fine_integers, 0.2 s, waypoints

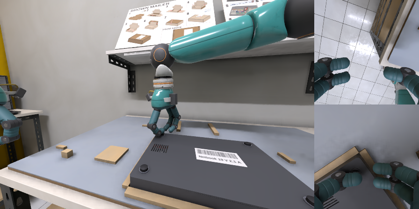R 517 -27 834, 6 -5 -100, 71 -70 8, 14, tips 0 -15 125, 12 17 130, -12 17 130. L 412 382 853, 0 0 -100, 1 -100 0, 47, tips 0 32 129, 12 -31 131, -12 -31 130. Base. Head 0 8. Camera 188 0 976, 99 0 -14, 0 -100 0
51712,-2690,83439,28376,11803,518,1448,0,-1483,12478,1151,1678,13043,-1152,1671,13046,41172,38196,85272,31390,82,-16,4651,0,3236,12895,1152,-3136,13105,-1152,-3114,13050,0,0,0,-15,1382

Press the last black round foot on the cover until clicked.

51918,-2905,84640,28313,11761,444,2232,0,-2206,13395,1151,1641,13036,-1151,1691,13048,41304,38197,85308,31302,86,-13,4728,0,3212,12984,1151,-3189,13081,-1152,-3138,13102,13,-22,-8,-10,1388
